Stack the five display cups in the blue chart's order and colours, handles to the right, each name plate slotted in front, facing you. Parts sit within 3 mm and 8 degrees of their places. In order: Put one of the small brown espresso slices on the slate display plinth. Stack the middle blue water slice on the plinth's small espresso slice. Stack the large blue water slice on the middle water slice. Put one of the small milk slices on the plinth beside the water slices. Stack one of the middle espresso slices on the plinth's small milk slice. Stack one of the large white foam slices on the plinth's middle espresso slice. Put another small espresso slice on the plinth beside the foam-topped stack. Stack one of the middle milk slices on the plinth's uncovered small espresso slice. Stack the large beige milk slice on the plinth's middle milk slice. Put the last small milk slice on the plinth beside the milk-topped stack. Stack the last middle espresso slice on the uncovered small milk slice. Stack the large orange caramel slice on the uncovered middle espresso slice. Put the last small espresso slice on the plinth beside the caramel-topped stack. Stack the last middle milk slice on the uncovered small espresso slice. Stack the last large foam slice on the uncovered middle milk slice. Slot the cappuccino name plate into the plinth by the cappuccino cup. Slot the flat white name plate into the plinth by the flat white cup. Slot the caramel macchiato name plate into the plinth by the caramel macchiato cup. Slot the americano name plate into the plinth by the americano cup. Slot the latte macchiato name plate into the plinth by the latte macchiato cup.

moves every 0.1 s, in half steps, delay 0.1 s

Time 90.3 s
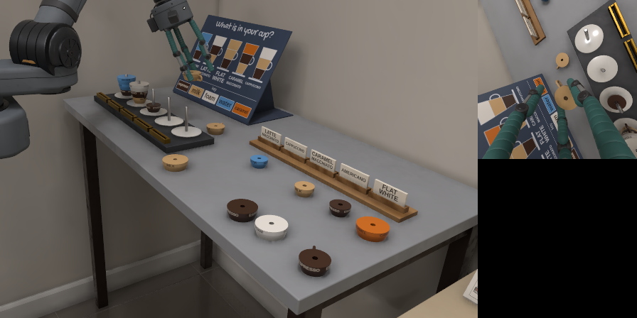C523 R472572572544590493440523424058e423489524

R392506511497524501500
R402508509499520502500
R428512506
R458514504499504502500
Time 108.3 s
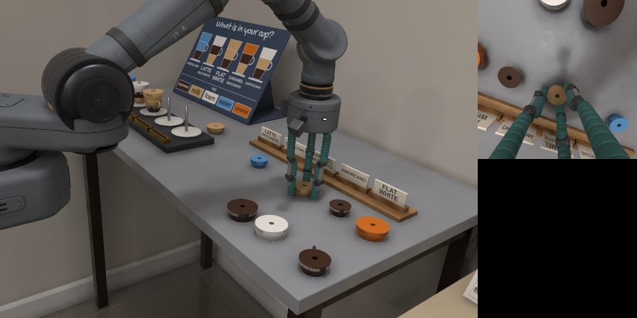C523 R539607465500600500403500476039e497501439

R499466502
R495438506
R487418512
R473412527
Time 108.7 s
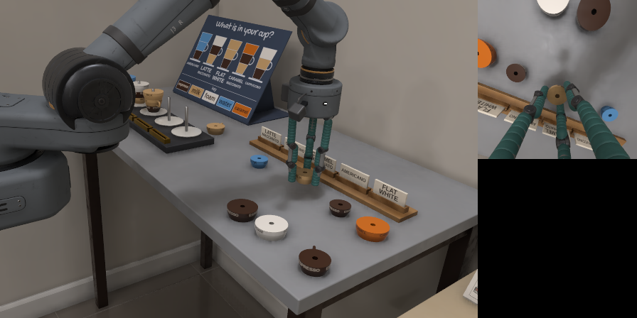C523 R538597466500600501403500476039e494497438

R460420545
R447436561
R438452570
R435466572
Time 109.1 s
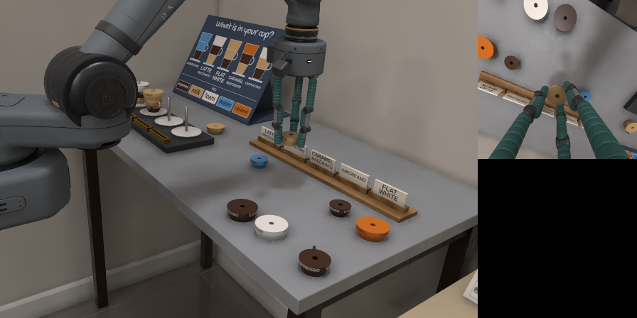C523 R529581476500600500403500476039e486489441

R432476573
R430484577e468498538
R430490577
R431494575
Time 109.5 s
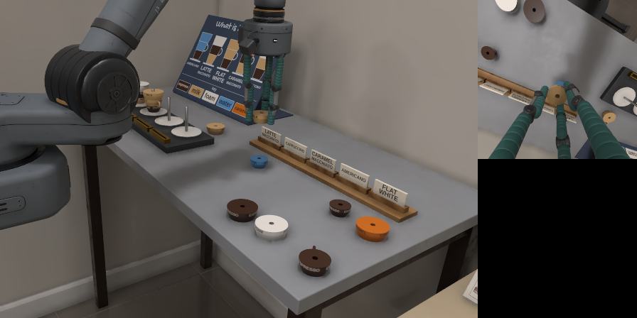C523 R514576493500600500403500476039e477487449

R430498577
R432500578
R432500578
R432500578
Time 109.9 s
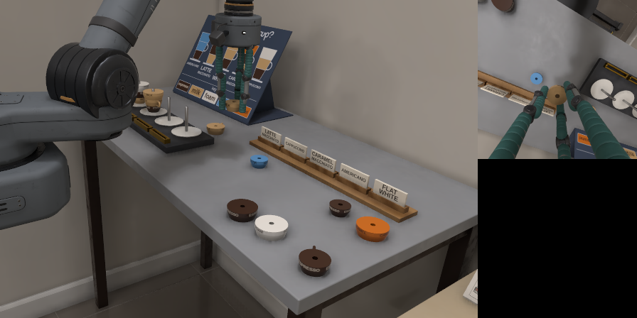C523 R499575510500600500403500476039e470488459

R430500577
R429500579
R430500577
R431502575
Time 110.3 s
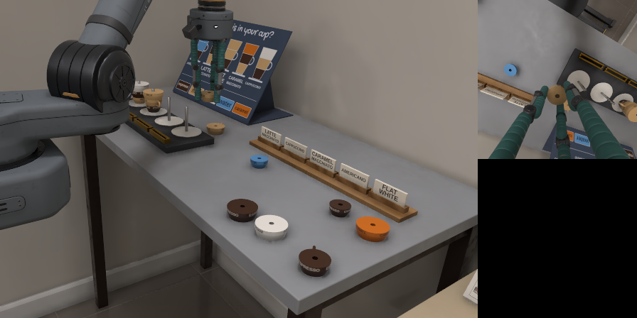C523 R484575527500600500403500476039e463490472

R432502578502498501500
R432502578
R430502577
R436504571
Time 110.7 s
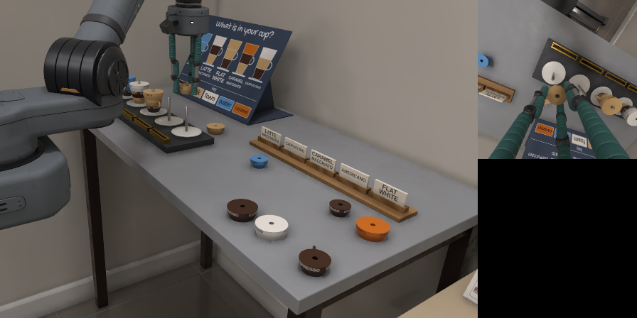C523 R469576544500600500403500475039e455496486

R444506563
R461510546
R478512527
R492514512
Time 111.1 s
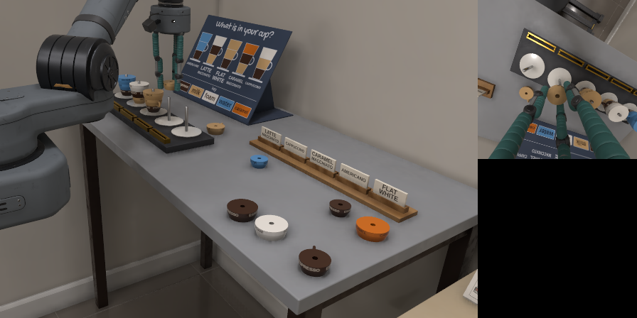C523 R458578556500600500403500475039e446502498

R499516502
R500512500
hold
hold
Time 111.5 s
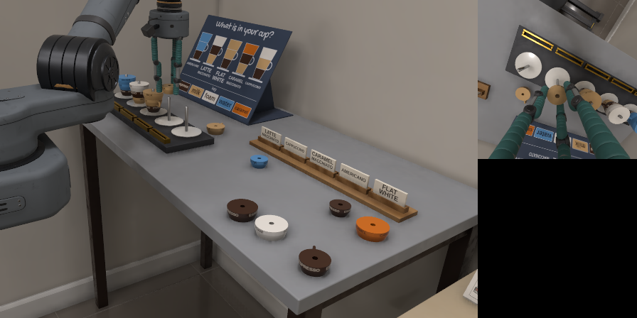C523 R457580557500600500403500475039e446504499

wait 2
R499506497
R497512496
R496514498
R498516499e506514501
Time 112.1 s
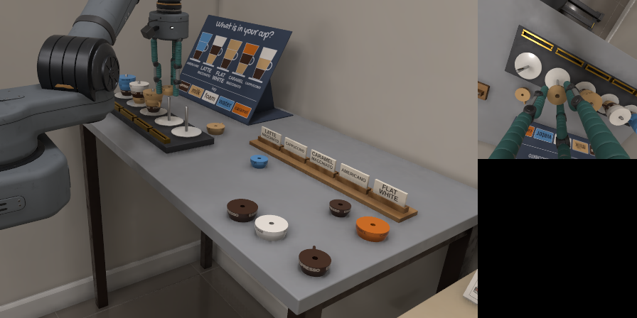C523 R457582556500600501403500475039e446504498

R500526500e506514501
R500534500e504514504
R500544500
R500552500500500500500
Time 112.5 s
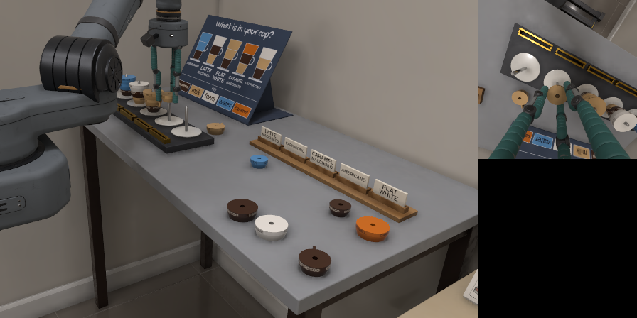C523 R457587556500600500403500475039e447507498

R500554500
R500548500
R500532500
R502514501500500500515
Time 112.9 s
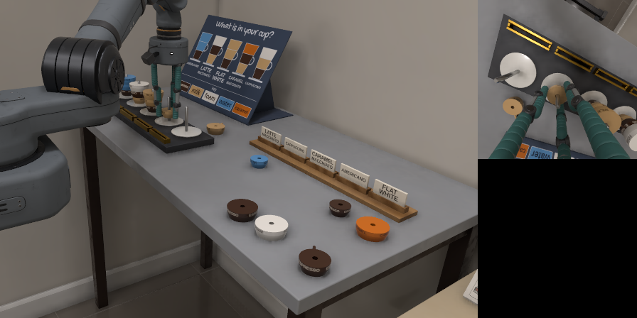C523 R457598556500600500403500475039e448511500

R500504500
hold
R500500500
hold
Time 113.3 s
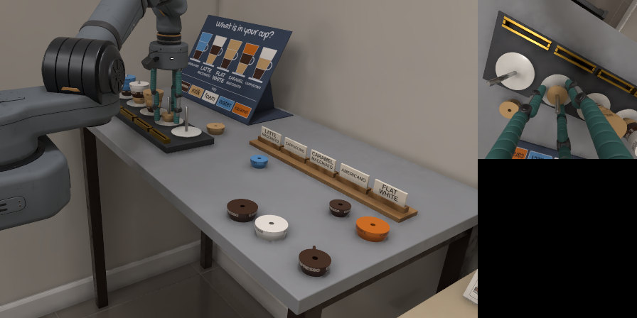C523 R457600556500600500403500475054e448512500

hold
hold
R500484500
R501464498
R505438489500502500500
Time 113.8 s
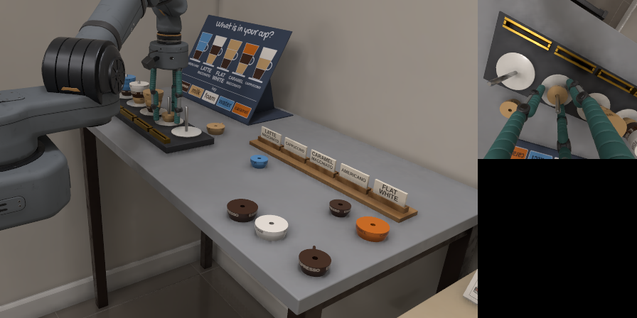C523 R457599556500600500403500475055e448511500

R513420475500504500511
R525424450500508500500
R537442427498510499500
R544462412498510499500
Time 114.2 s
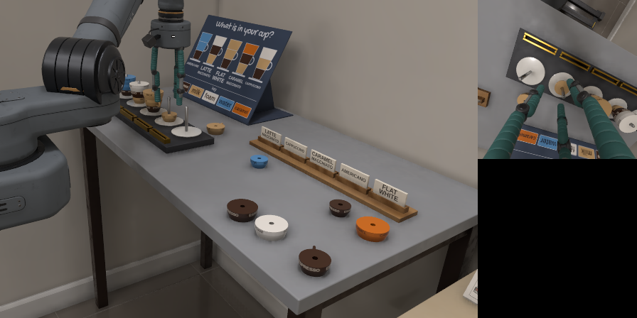C523 R460584551500600501402500479059e449502493

R547478407499510502500
R548490405499512502500
R548498403497512501500
R548500403497510501500
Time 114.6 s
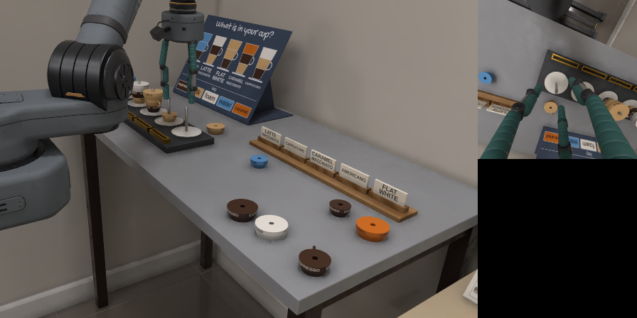C523 R470578531500600501401500487066e455490475

R548500405497510501500
R548500405497510501500
R548500405497512501500
R548500405498512499500
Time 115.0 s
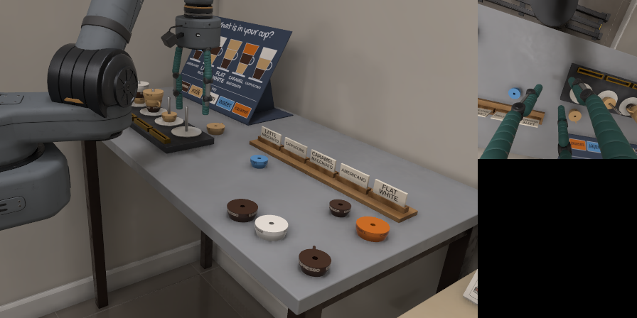C523 R480578510500600500400500494066e461484458

R548500405498510499500
R548500405500510500500
R549500406499510502500e519492431
R550500404497512501500
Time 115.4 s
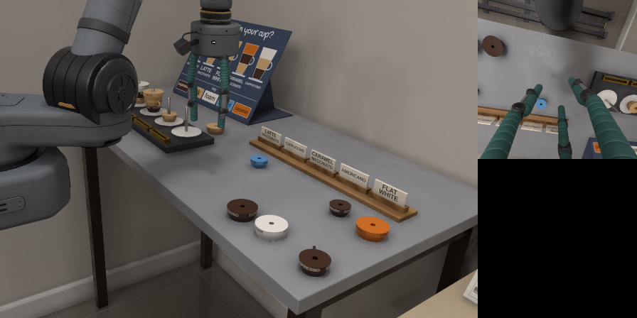C523 R491578489500600501400500503066e464480442

R550500404498512499500
R548500405498510499500
R548500405498510499500
R549500406498510499500
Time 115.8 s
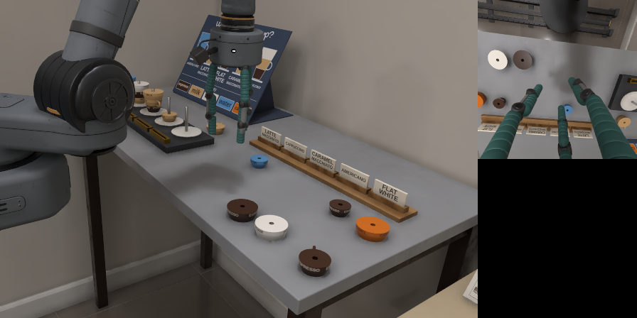C523 R501578468500600500401500511066e467478428

R548500405500510500500
R548500405500512500500
R548502405498512499500
R549504406497510501500
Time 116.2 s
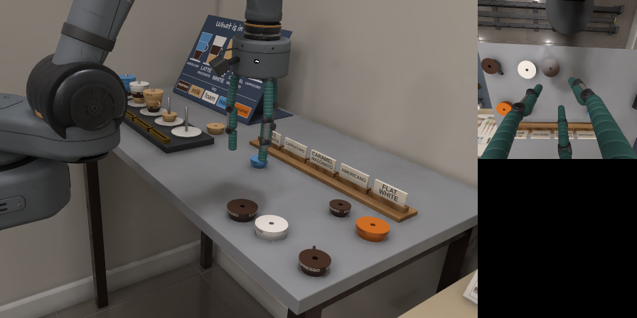C523 R511578447500600501402500519066e469477416

R549504406498510499500
R549506406498510499500
R548510405498512499500
R549516406498512499500
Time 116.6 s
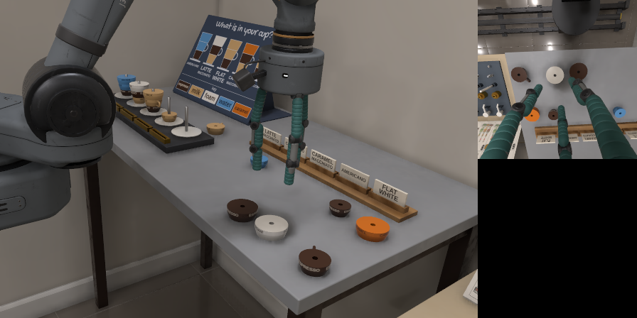C523 R522579427499600500404499526066e474478407

R548522410498510499500
R541532418499508497500
R534540432499506497500
R522540457498504499500
